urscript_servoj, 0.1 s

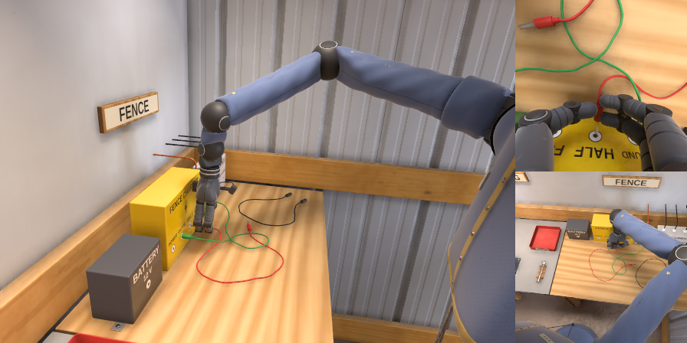R joints 104 24 -119 92 -63 11 48, 834 -93 48, 3 4 -100, -34 94 3, 3, tips 0 -17 159, 15 7 160, -15 9 162. Torso joints 693. Base. Camera 307 709 595, 39 -86 -34, -90 -43 5
servoj([1.8157, 0.4136, -2.0806, 1.6116, -1.1026, 0.1847, 0.8424])
rq_move(250)
set_thumb([0.000, -0.017, 0.159])
set_index([0.015, 0.007, 0.160])
set_middle([-0.015, 0.009, 0.162])
set_torso([0.693])
set_base([0.000, 0.000, 0.0000])

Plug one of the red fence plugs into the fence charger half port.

servoj([1.8128, 0.4028, -2.0795, 1.5883, -1.1056, 0.1928, 0.8362])
rq_move(255)
set_thumb([0.000, 0.007, 0.141])
set_index([0.015, -0.013, 0.147])
set_middle([-0.015, -0.014, 0.146])
